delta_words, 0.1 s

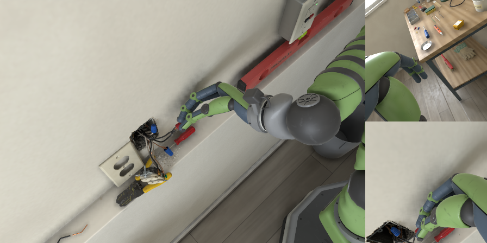R -31 570 282, -83 53 -18, -7 22 97, 2, tips 14 33 146, 23 47 142, 6 53 144. L 221 562 -234, 0 100 0, 75 0 66, 118, tips 15 27 141, 23 -110 144, 6 -110 144. Camera 688, -6 89 45, 100 6 0

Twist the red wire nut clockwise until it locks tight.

R left 1 tipnear 19 cw 9 tipright 11 close 2t503509499i499497499m501493497 L right 0 tipaway 0
